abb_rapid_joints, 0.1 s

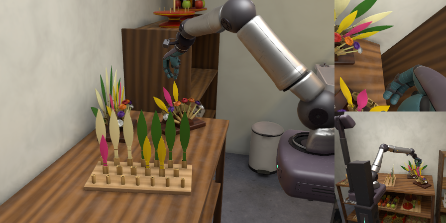R joints 10 45 -46 69 41 42 -28, 597 -388 262, -8 -9 -99, 83 -55 -1, 18, tips 16 31 124, 22 64 125, 6 64 124, -10 40 67, -22 39 60. Torso joints 684. Base. Camera 219 935 619, 27 -89 -35, -96 -29 -1
MoveAbsJ [10.2,45.1,-45.8,69.2,41.3,42.0,-27.6], vmax, fine, tool0;
g_MoveTo 18.4;
Set_thumb [15.8,30.6,124.3];
Set_index [22.3,64.4,124.9];
Set_middle [5.7,63.5,124.1];
Set_ring [-9.8,40.1,66.6];
Set_little [-21.6,39.2,60.1];
Set_torso [683.5];
Set_base [0.0,0.0,0.0];

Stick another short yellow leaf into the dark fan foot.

MoveAbsJ [-3.5,40.4,-55.4,75.2,34.4,43.9,-12.5], vmax, fine, tool0;
g_MoveTo 20.3;
Set_thumb [15.5,29.6,124.2];
Set_index [24.0,64.6,124.9];
Set_middle [6.7,64.3,124.7];
Set_ring [-9.9,40.1,66.8];
Set_little [-21.4,39.3,60.2];
